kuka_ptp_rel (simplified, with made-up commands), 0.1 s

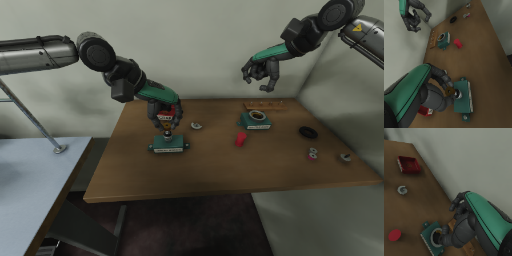R joints 91 66 -57 102 -97 77 -169, 565 -273 1016, 0 1 -100, 92 40 0, 21, tips 17 22 107, 17 72 107, 7 44 74, -10 40 66, -21 39 60. L joints 117 41 -98 107 105 -52 -7, 489 3 956, 1 1 -100, -34 94 1, 15, tips 15 -31 124, 23 -61 125, 5 -62 125, -10 -42 57, -22 -41 51. Torso joints 181. Base. Camera 178 -13 1230, 72 -13 -68, -15 -99 3

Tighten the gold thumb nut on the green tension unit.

R: PTP_REL {A1 -0.02, A2 0.04, A3 0.01, A4 0.05, A5 0.01, A6 -0.02, A7 0.01}
R: GRIP(21.1)
L: PTP_REL {A1 -2.75, A2 -2.85, A3 2.96, A4 -5.65, A5 5.26, A6 -6.71, A7 -14.23}
L: GRIP(0.6)
L: SET_thumb({thumb_x -1.0, thumb_y 0.0, thumb_z -0.4})
L: SET_ring({ring_x -0.9, ring_y -0.7, ring_z -0.5})
